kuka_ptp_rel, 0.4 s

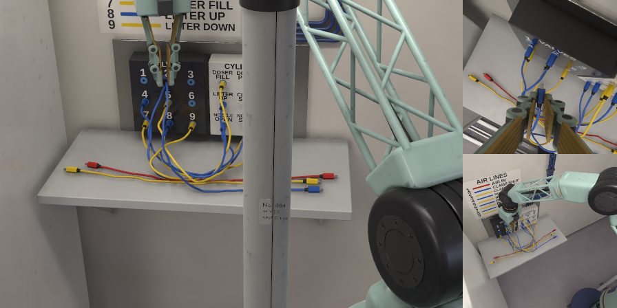R joints -32 47 75 -1 53 13, 845 500 232, 7 4 -100, 33 -94 -1, 13. Torso joints 244. Camera -681 174 856, 87 10 -48, 11 -99 -1

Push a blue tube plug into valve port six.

PTP_REL {A1 2.69, A2 2.92, A3 -1.21, A4 -1.29, A5 -1.17, A6 12.62}
GRIP(6.7)
